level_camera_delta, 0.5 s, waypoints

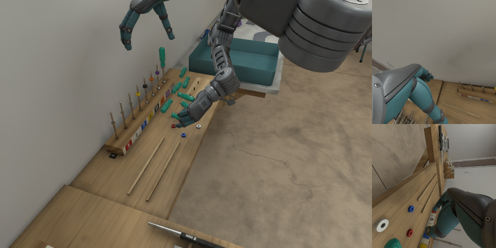R -18 593 715, -72 65 26, -34 0 -94, 29, tips 15 17 124, 15 77 125, 7 44 74, -10 40 66. L -93 246 621, 0 100 0, 92 0 39, 96, tips 15 12 123, 21 -106 124, 4 -106 125, -13 -107 122. Base. Camera 667, 0 65 76, 100 0 0

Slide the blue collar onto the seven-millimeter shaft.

R515526490500500500501t500500500m500500500r500501499 L500500500500500500500 B500500500
